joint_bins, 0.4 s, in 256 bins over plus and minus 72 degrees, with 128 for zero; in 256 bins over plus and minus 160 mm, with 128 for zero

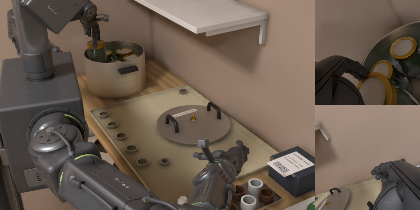R joints 100 68 -123 129 126 7 32, 443 -81 222, -8 94 -34, 100 9 0, 81, tips 12 -20 98, 17 98 99, 3 99 100, -10 99 97, -23 94 81. L joints 67 110 -74 74 72 -59 49, 259 792 215, -1 0 -100, -25 -97 0, 67, tips 13 2 105, 21 -78 106, 6 -79 106, -9 -36 47, -18 -35 42. Torso joints 791. Base. Camera 93 -882 832, 21 85 -49, 97 -26 -3

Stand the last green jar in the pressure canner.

128 128 128 128 128 128 128 255 128 128 128 128 128 128 128 128 128 128 128 128 128 128 128 123 122 123 126 120 124 156 165 128 128 128 128 128 128 128 128 128 128 128 128 128 128 128 128 128 128 128
